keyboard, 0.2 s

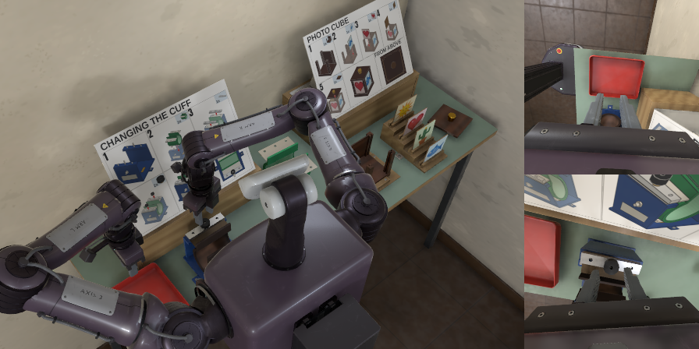R -134 1393 1005, 1 100 1, 54 -1 84, 39. L -296 1287 773, 0 100 0, -63 0 77, 26. Base. Camera 1572, 2 77 64, 100 -2 0

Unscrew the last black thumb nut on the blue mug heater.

R> f5
